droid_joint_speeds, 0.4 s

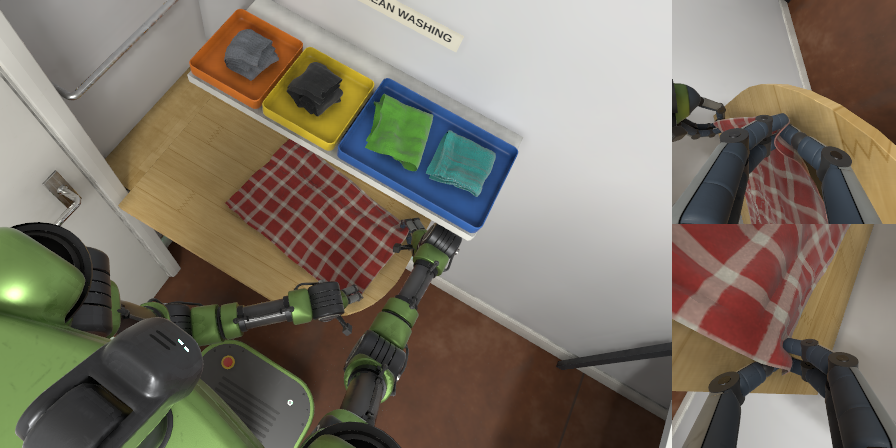R joints 2 27 60 5 -84 -44, 709 -161 33, 53 49 -69, 52 46 72, 0, tips 0 -5 142, 12 7 145, -12 6 145. L joints -47 3 94 -3 -92 18, 453 -127 32, 63 -34 -70, -61 35 -71, 0, tips 0 3 146, 12 -4 148, -12 -4 147. Torso joints 665. Base. Camera 115 -107 1284, 36 9 -93, 51 -85 11

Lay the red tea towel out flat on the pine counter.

[0.01, 0.00, 0.00, -0.01, -0.01, -0.02, 1.00, 0.000, 0.000, 0.000, 0.000, 0.000, 0.000, 0.000, 0.000, 0.000, 0.00, 0.01, -0.01, 0.01, 0.00, 0.00, 1.00, 0.000, 0.000, 0.000, 0.000, 0.000, 0.000, 0.000, 0.000, 0.000, 0.000, 0.000, 0.000, 0.000]
